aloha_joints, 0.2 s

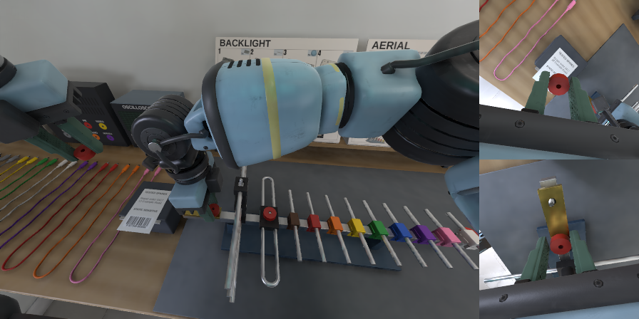R joints 143 -7 -101 89 -67 86 -1, 397 93 108, 1 -15 -99, 100 4 0, 30. L joints 149 65 -78 128 107 -106 -83, 394 290 264, 31 3 -95, 50 -85 13, 27. Torso joints 369. Base. Camera 212 10 427, 74 7 -67, 10 -99 0
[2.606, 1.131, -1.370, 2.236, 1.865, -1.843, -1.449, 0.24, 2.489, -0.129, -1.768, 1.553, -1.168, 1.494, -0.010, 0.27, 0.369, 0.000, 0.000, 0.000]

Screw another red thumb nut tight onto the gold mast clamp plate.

[2.606, 1.131, -1.369, 2.237, 1.866, -1.844, -1.448, 0.01, 2.489, -0.084, -1.773, 1.597, -1.171, 1.492, -0.010, 0.26, 0.369, 0.000, 0.000, 0.000]
